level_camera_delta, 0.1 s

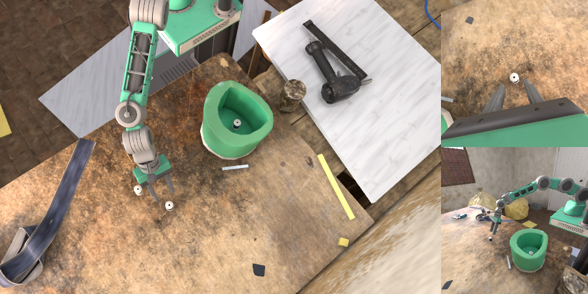R -92 1229 258, 24 88 -40, -86 0 -51, 48. Camera 1323, 8 94 33, 100 -8 0

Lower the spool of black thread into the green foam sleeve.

R502502499500500500500
